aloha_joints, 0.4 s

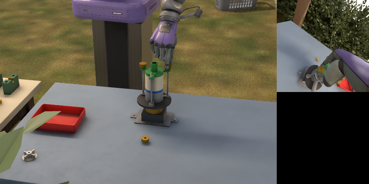R joints -49 90 90 -30 -68 56, 535 443 1002, -1 -1 -100, 100 -2 -1, 2, tips 16 32 122, 17 65 122, 6 33 79, -9 30 72, -16 30 62. Torso joints 702. Base. Camera 1735 777 1561, -83 -30 -47, -33 94 -2
[-0.852, 1.575, 0.090, -0.515, -1.185, 0.970, 0.02, 0.016, 0.032, 0.122, 0.017, 0.065, 0.122, 0.006, 0.033, 0.079, -0.009, 0.030, 0.072, -0.016, 0.030, 0.062, 0.702, 0.000, 0.000, 0.000]

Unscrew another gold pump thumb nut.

[-0.673, 1.575, 0.070, 0.182, -0.955, -0.305, 0.00, 0.017, 0.051, 0.114, 0.019, 0.048, 0.118, 0.006, 0.031, 0.073, -0.009, 0.028, 0.066, -0.016, 0.031, 0.057, 0.702, 0.000, 0.000, 0.000]
